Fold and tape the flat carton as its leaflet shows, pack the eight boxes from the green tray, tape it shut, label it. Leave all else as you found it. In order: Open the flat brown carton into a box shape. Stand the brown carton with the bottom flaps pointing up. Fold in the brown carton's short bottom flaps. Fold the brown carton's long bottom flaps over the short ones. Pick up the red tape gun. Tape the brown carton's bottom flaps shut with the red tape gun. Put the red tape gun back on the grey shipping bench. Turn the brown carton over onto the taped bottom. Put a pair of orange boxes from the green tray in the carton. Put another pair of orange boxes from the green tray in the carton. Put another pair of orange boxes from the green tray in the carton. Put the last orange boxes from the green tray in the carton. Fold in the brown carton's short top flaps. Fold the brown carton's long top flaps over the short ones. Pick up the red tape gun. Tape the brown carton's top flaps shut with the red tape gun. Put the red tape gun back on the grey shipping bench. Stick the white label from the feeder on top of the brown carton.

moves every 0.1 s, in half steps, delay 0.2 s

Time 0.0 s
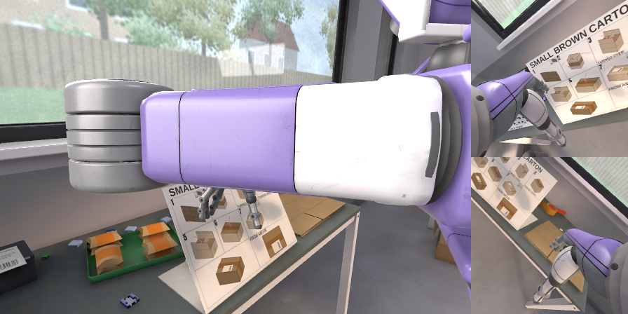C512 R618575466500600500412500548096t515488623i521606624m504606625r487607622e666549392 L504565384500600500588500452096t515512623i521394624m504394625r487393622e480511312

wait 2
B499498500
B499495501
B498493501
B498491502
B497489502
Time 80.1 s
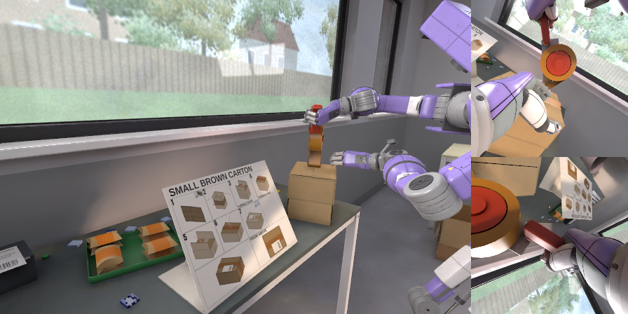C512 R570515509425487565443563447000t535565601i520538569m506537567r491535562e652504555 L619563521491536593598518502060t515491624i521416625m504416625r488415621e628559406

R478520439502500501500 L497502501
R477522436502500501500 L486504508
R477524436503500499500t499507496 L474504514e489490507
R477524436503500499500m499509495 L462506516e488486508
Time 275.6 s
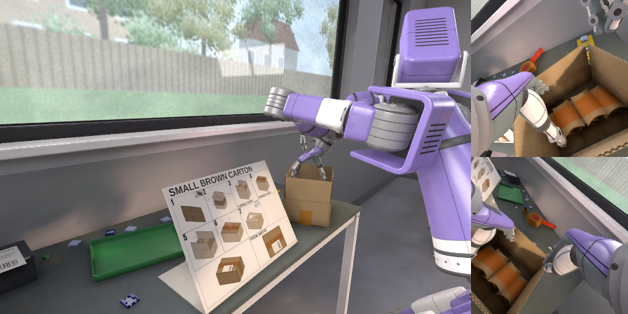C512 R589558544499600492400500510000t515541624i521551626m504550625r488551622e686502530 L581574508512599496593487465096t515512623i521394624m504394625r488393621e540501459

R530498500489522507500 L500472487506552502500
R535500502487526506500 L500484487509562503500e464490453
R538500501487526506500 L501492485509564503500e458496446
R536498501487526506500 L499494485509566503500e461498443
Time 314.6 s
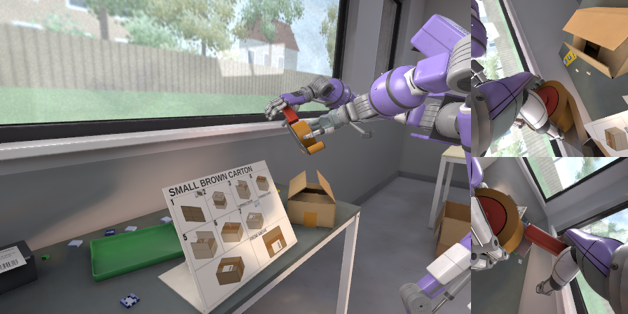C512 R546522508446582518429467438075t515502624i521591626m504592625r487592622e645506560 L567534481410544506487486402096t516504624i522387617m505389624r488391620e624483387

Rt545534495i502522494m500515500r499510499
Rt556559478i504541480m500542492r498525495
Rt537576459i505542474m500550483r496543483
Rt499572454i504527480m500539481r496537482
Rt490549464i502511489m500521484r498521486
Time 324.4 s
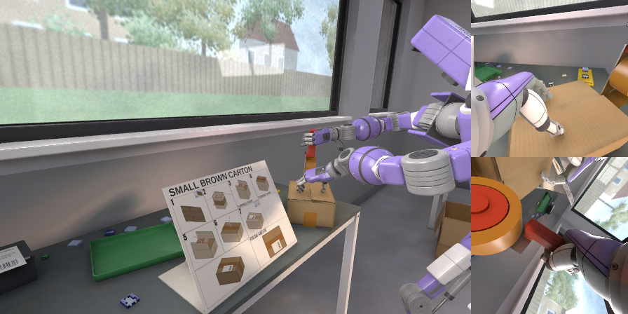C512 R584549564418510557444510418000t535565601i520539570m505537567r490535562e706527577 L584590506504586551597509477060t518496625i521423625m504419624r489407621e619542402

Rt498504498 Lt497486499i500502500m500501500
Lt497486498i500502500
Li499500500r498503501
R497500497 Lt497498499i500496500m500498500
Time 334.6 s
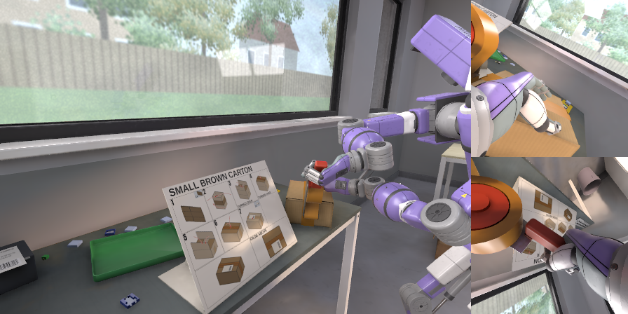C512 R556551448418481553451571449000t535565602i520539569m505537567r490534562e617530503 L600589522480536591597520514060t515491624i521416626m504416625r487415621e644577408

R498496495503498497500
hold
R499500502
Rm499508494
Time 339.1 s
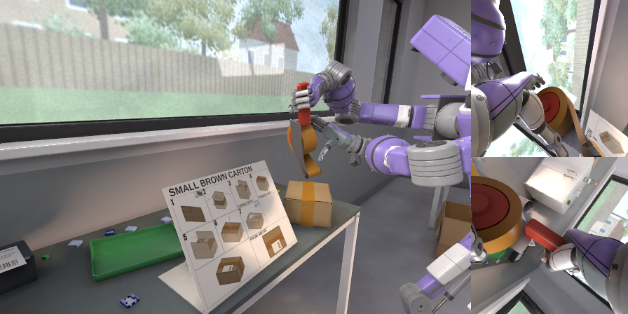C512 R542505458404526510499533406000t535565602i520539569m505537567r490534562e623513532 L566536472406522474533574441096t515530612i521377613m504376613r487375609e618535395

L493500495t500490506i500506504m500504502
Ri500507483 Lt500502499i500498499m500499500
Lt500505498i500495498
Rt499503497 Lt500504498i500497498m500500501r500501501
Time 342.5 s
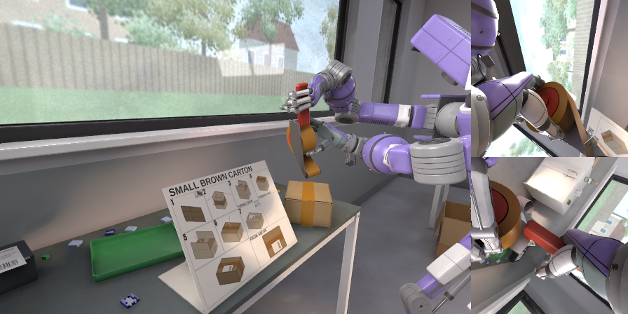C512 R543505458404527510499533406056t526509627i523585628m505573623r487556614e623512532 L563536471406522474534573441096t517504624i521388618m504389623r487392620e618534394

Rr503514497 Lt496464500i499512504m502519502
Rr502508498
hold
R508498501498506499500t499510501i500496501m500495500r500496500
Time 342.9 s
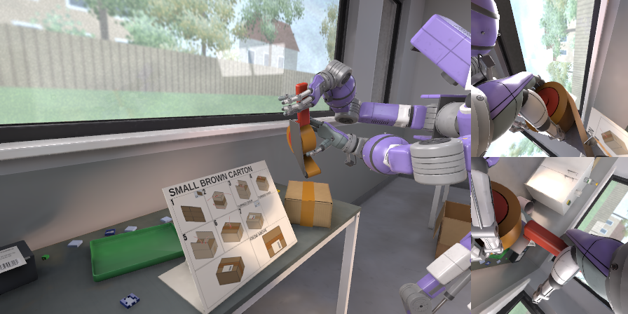C512 R543505458404527510500533406096t516487623i520606624m504606625r488605622e623512532 L563536471406522474533573441096t516505624i521387618m504389623r487391620e618534393

R527496502497520497500t499511502i501490501m500489500r500490500
R552492498498524495500t500510501i501489501m500488500r500488500 Lt495465501r501508502
R576480490498512495500t500506501i501500500m500499500r500495500
R591472485497500497500t501519501i500495501m500497501r500497500
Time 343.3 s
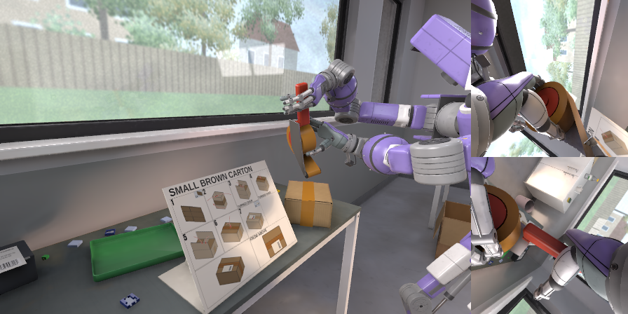C512 R546505459406529518492532406087t515496624i521598626m504598625r488599622e623511531 L563536471406522474533574441096t516504624i521387618m504389623r488391620e618534393

R597468485497496497500t500501500i500497499m500498500
R596472495495498496500t500509500i500494500m500495500r500498500e513470518 L504498501498500499500
R578482527493504491500t500492499i500501499m500499500e520480533 L509496499497504497500
R556494561486508486500e530498552 L513496500495506492500t496465501r501509503
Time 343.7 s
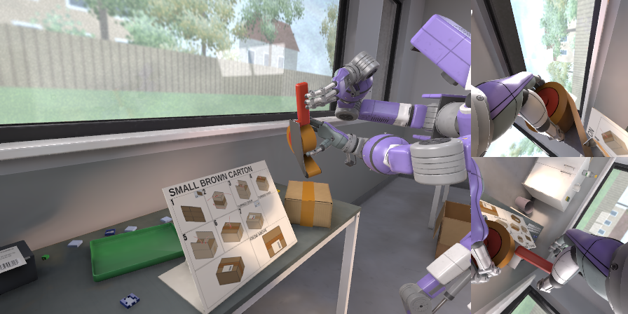C512 R566499456407531518492530405072t515506625i521592626m504594625r488595622e625506534 L563536471406522474533573441096t515505624i521388618m504389623r488391620e618534393

R543502586481510482500 L515496501493508489500
R535506601480512480500t500497500 L518496503494508487500
R533506606479514477500 L519494501494510487500r501506502
R532510604479514477500 L522496499492510486500
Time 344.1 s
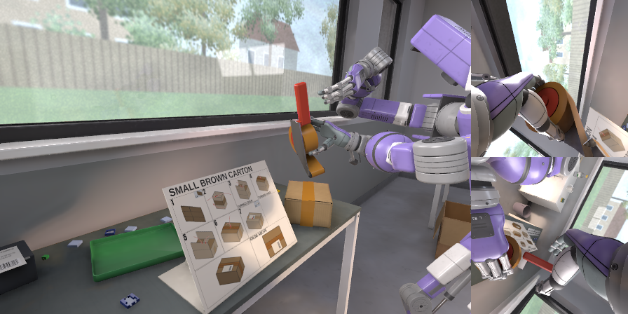C512 R577499470411542520488521403078t515501624i521594626m504594626r488594622e633508548 L565535471406527478535569437096t515505624i521388618m504389623r488391621e617532390

R532516599477516476500 L522496498490510486500
R527524593473518475500 L523496500491512484500e501474481
R524536586469520469500 L527494502490514481500
R519546575466522466500 L530492500489514479500
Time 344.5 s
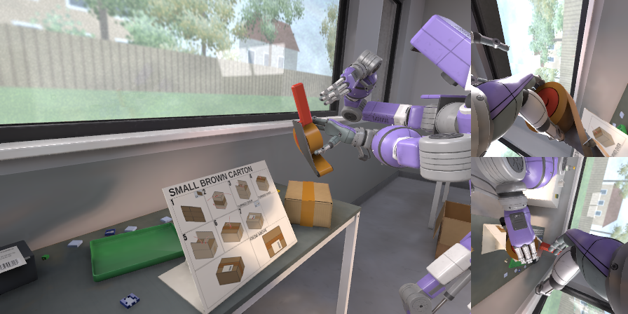C512 R584502491422559520480507402078t515500624i521594626m504594626r488594622e648513563 L570535471408536483537561430096t515505624i522388618m504389623r488391620e618528386

R517556568463526463500 L532494499488516476500t497466501i498511503m501520502r501508502
R514564565459528461500 L536492501488518476500
R514568565457526461500 L538494501486518475500
R514570567458526459500 L538492501486520475500
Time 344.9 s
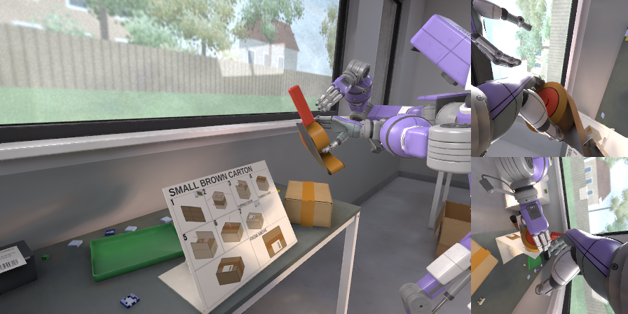C512 R589513507443581513463489408078t515500624i521594626m504594626r488594622e663518572 L576535472413549489537549421096t515505624i521388618m504389623r488391621e618522382

R514570567458528459500 L536492501486518474500e504460482
R513568562461526462500 L534492500488518474500e506458485
R512556554467522469500 L530492500491514479500
R509540540476516478500 L522494499492510486500
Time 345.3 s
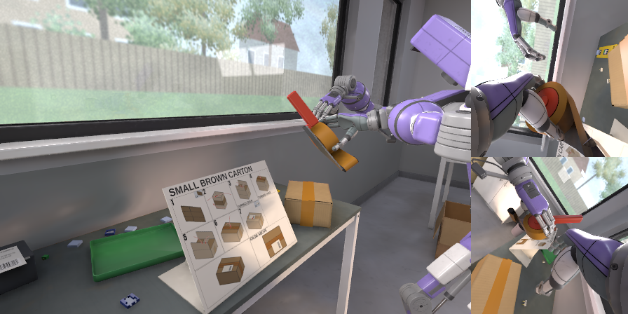C512 R593529520470595494441476423078t515500625i521594626m504594626r488594622e680518577 L585534472423563495533534412096t515505624i521388618m504389623r488391620e619514378

R504520518487508489500 L511496500496506492500
L502498501499502497500
hold
hold
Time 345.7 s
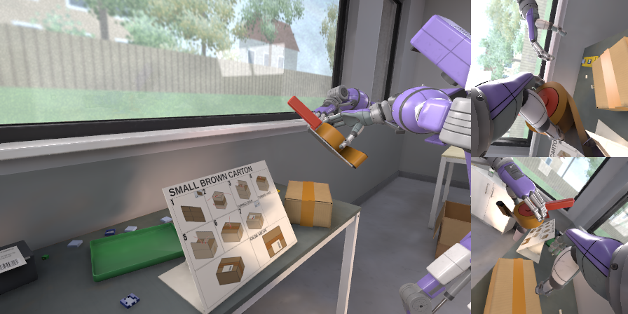C512 R595536526481596481431474433078t515500625i521594626m504594626r488594622e685517578 L588534472429570497530527408096t515505624i521388618m504389623r488391620e620512377

Lt497467501r501509502e501488496
Le505462498
R500500500 Le508438495
Le512434496
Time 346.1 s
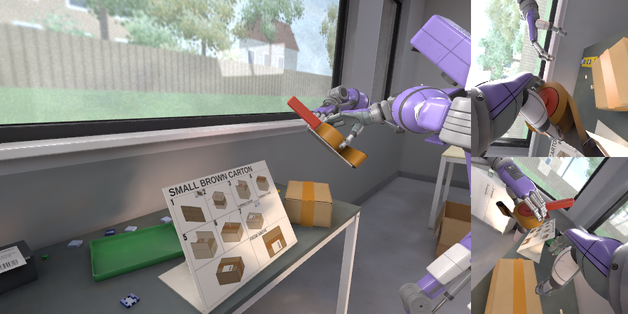C512 R595536526481597482431474433078t515500625i521594626m504594626r488594622e685517578 L588534473429570497530527408096t515505624i521388618m504389623r488391620e620508377

Li498510503r501510503e515434501
Le517432506
Le515446506
hold
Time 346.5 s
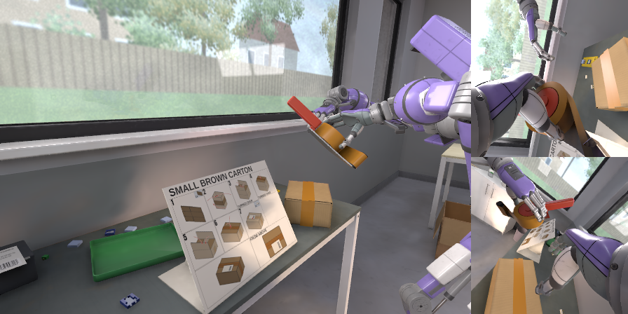C512 R595535526481597482431474432078t515500625i521594626m504594626r488594622e685517578 L588534473429570497530527408096t515505624i521388618m504389623r488391620e623495377

hold
hold
hold
B501500499
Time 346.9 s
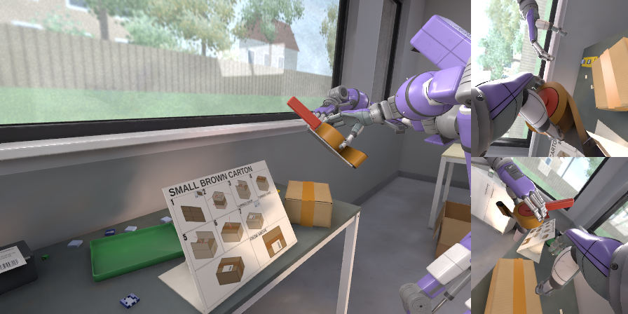C512 R595536526481597482431474432078t515500625i521594626m504594626r488594622e685517578 L588534473429570497530527408096t515505624i521388618m504389623r488391621e624491378

B503502494
B508505486
B514509476
B519512466
Lt498468501m501521502r501509502 B524515458
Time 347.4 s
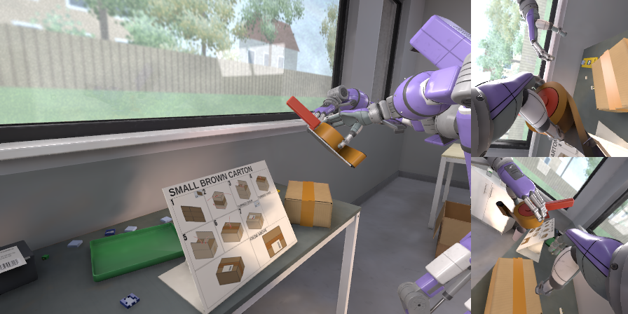C512 R595535528481596482429474434078t515500625i521594626m504594626r488594622e686517577 L587534475428570499528527408096t515505624i521388618m504389623r488391621e618492379

B529517449
B534519441
B538521434
B542524428
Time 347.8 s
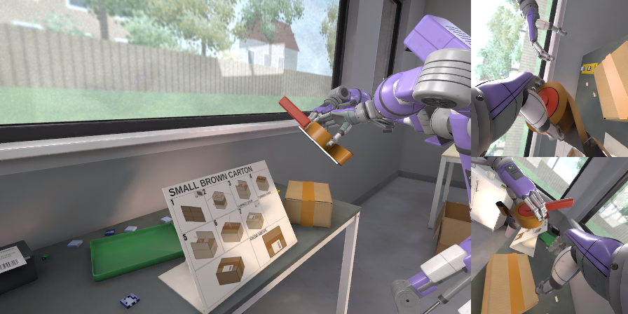C512 R595536536479596485421474444078t515500625i521594626m504594626r488594622e693517573 L580534485429570508515527405096t516505624i521388618m504389623r488392621e597492387

B545525423
B546525421
B548526416
B549527416
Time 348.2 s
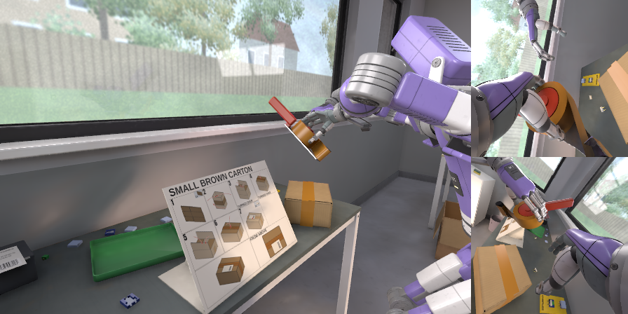C512 R597536550476596490411474462078t515500625i521594626m504594626r488594622e701517565 L572534502432570523495527404096t516505624i521388618m504389623r488392621e567492404

B549527417
B547526418
B546525420
Lt496467501 B544524423
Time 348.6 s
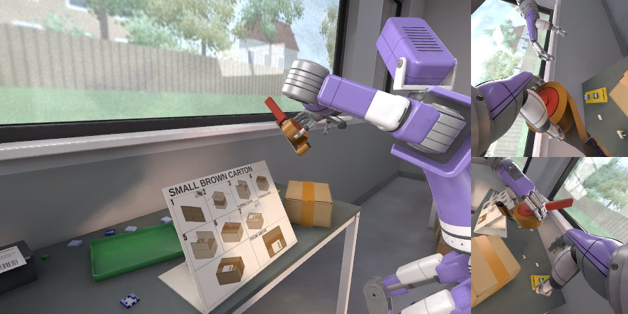C512 R603536565474597496405474485078t515500625i521594626m504594626r488594622e707517554 L567534525440570539472527408096t516505624i521388618m504389623r488392621e538492431

B541523429
B539522432
B535520440
L503498499 B530517448
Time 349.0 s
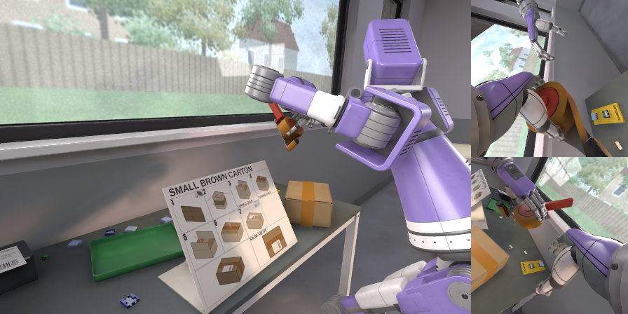C512 R612536577474596502404474507078t515500625i521594626m504594626r488594622e711517543 L568534546450570551452527416096t516505624i521388618m504389623r488392621e520492460

L503498499 B525515456
B520512463
B515510472
B510506482
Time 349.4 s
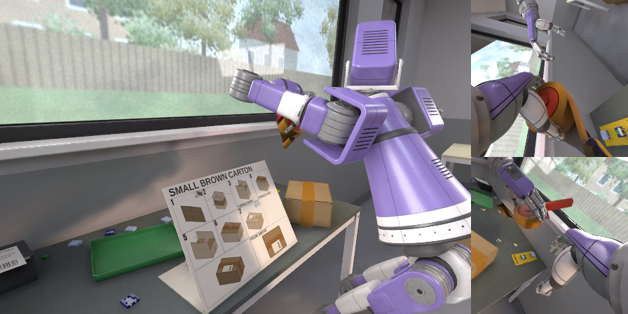C512 R620536584474597505406474521078t515500625i521594626m504594626r488594622e712517536 L571534560458570558440527425096t516505624i521388618m504389623r488392621e511492480

Lt495467501i499509503m501521502
hold
hold
hold
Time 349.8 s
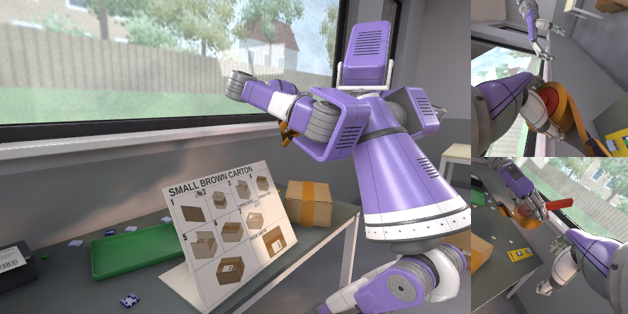C512 R622536586475597506407474525078t515500625i521594626m504594626r488594622e713517535 L573534564461570560437527427096t516505624i521388618m504389623r488392620e510492485

hold
hold
hold
hold
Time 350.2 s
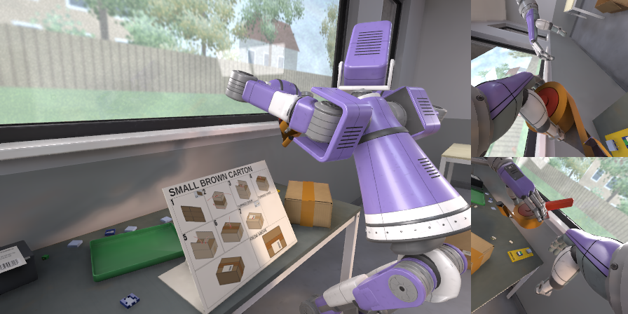C512 R622536585475597506407474525078t515500625i521594626m504594626r488594622e713517535 L573534564461570560437527427096t516505624i521388618m504389623r488392620e510492484

L480504484495502496500
L457510467488502493500
L433514450483504489500
L422518441479506488500e444504398
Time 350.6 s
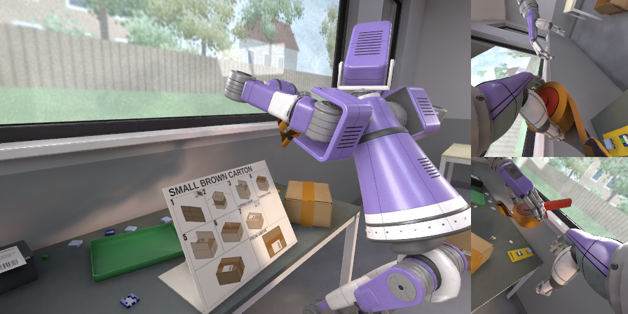C512 R622536585475597506407474525078t515500625i521594626m504594626r488594622e713517535 L569535561463573557437525427096t516505624i521388618m504389623r488392620e506493480

L417520437477506487500e451506390
L415522436475504487500e459506387
L417522437476504485500m501522502r502510503
L416522439478504485500
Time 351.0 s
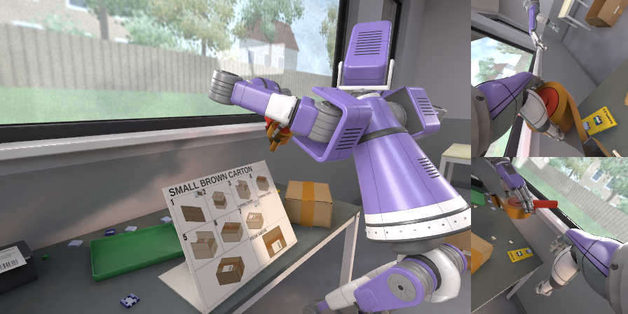C512 R622536585475596506407474525078t515500625i521594626m504594626r488594622e713517535 L552541547472585545436519426096t515505624i521388618m504389623r488392620e495494457

L418530440480504486500
L423538444481504489500
L422550446481504489500
L427554449482504491500
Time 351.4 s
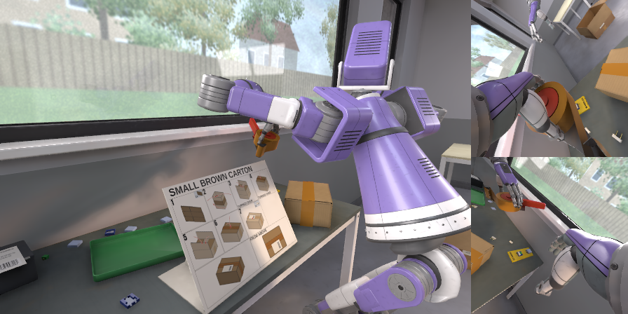C512 R622536585475596506407474525078t515500625i521594626m504594626r488594622e713517535 L535548534483593533435514425096t515505624i521388618m504389623r488392621e491501437

L429558450484504492500e501532445
L430558448486504493500
L426560447486504493500
L427560449484504492500
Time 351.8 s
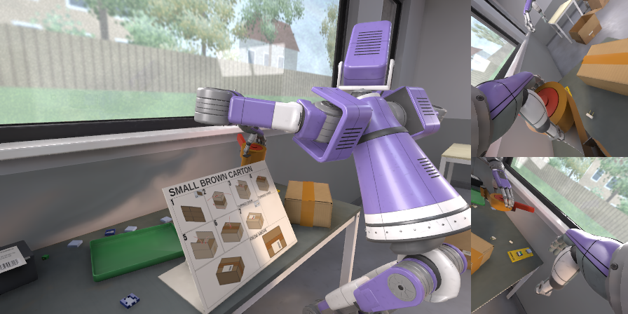C512 R622536585475596506407474525078t515500625i521594626m504594626r488594622e713517535 L520560523491597522434510426096t515505624i521388618m504389623r488391621e491509425

L430560459486504493500
L431564468488504493500
L432572483491504497500
L431578496494504498500
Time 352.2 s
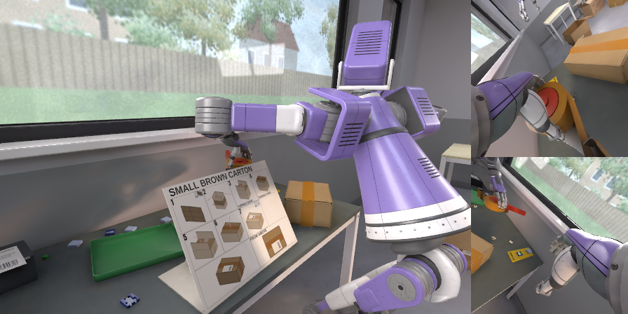C512 R622536585475597507407474525078t515500625i521594626m504594626r488594622e713517535 L506574514498599512432507427096t515505624i521388618m504389623r488391621e491514420

L432582505496504499500e491512548
L434580505496504499500
L438578507496504500500
L443580504496504499500
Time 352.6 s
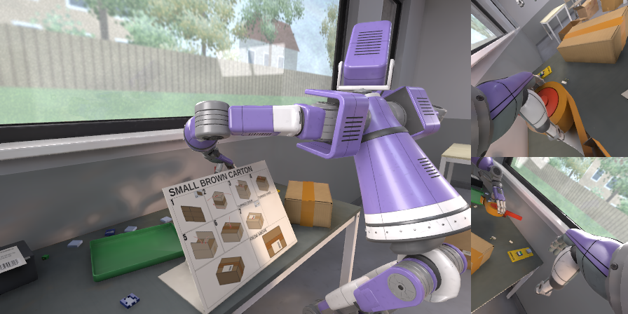C512 R622536585475597507407474525078t515500625i521594626m504594626r488594622e713517535 L491591513500600508430506429096t515505624i521388618m504389623r488391621e490518429

L458576504498504499500
L476566502
L491544501499500502500i499508503r501509502
L498526499
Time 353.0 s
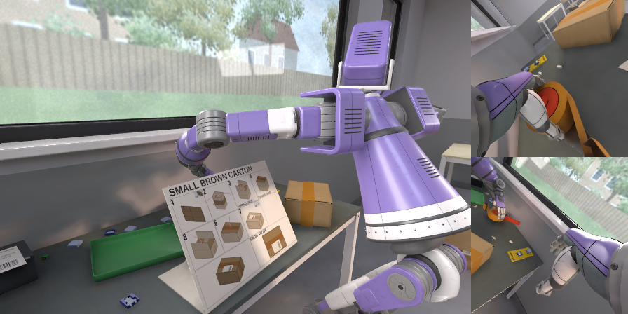C512 R622536585475597507407474525078t515500625i521594626m504594626r488594622e713517535 L483607514502600506428505431096t515505624i521388618m504389623r488391621e490526439

L500516500
L498512499
hold
hold
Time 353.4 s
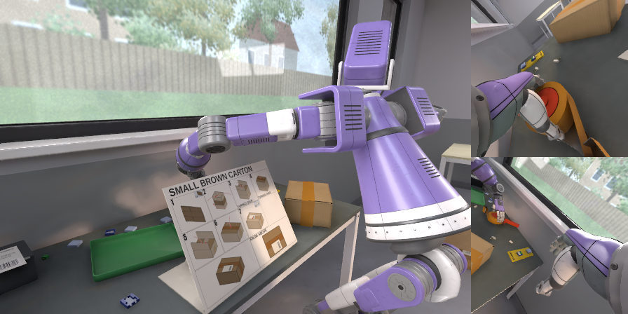C512 R622536585475597507407474525078t515500625i521594626m504594626r488594622e713517535 L482612514502600505428505430096t514505624i521387618m504389623r487391620e490528441

L500502500t498476502i499506502m501517502r501507502
Lt499492501i500502501m500506501r500502501
L501502498t500501500i500499500m500499500r500499500
Lt500501500i500499499m500499499r500499499
Lt500501500i500498498m500498498r500498499
Lt500500501i500498498m500498498r500498498
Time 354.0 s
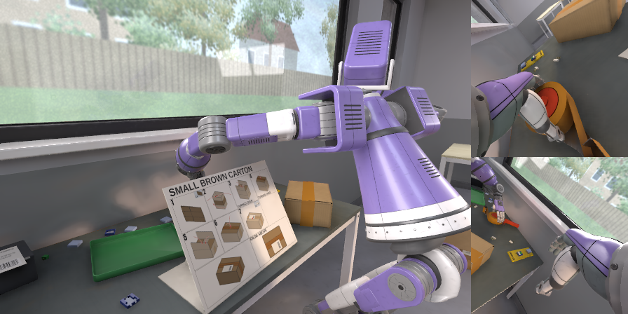C512 R622536585475597506407474525078t515500625i521594626m504594626r488594622e713517535 L482612514501600505428505430096t514508623i521386617m504387623r487390620e490529441

Lt501505499i500493495m500495496r501495496
Lt501514494i500489493m500490492r501489493
Lt501523486i500489494m501487489r501490493
Lt501519488i500493495m500492493r500491494
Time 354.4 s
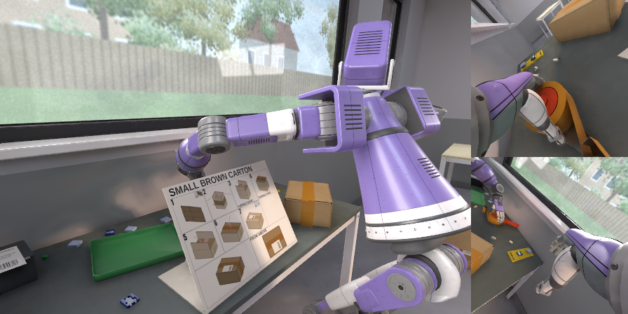C512 R622536585475597506407474525078t515500625i521594626m504594626r488594622e713517535 L482613514501600505428504430096t514512623i521381613m504383620r487386617e490528441

Lt499509494i500496498m500498499
Lt500500499m500502502
hold
hold
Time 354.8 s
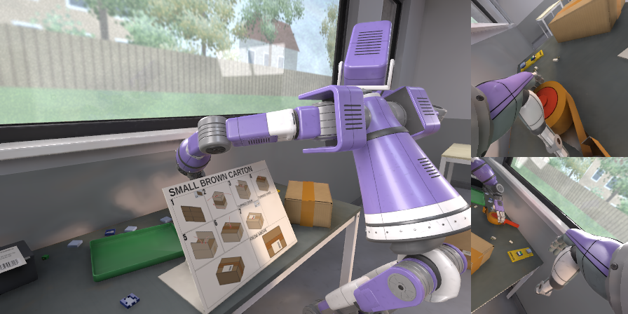C512 R622536585475597507407474525078t515500625i521594626m504594626r488594622e713517535 L482613514501600505428505430096t515532612i521371608m504374612r488375610e490529441

Li500500499
L498500499i500501500
Li500502502
L498500499i500503503
Li500504504
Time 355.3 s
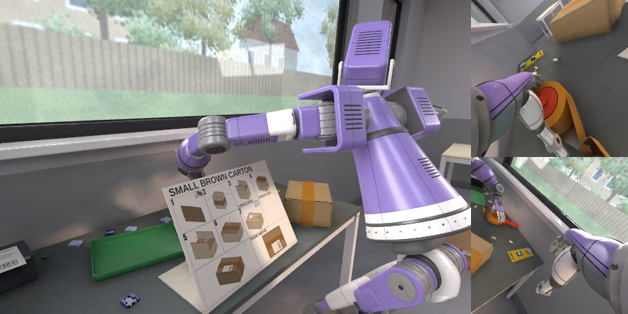C512 R622536585475597507407474525078t515500625i521594626m504594626r488594622e713517535 L482613514501600505428505430096t515531612i521371607m504375613r488375610e490529441

L499500497i500504503
L500496496
L505478491
L511456487
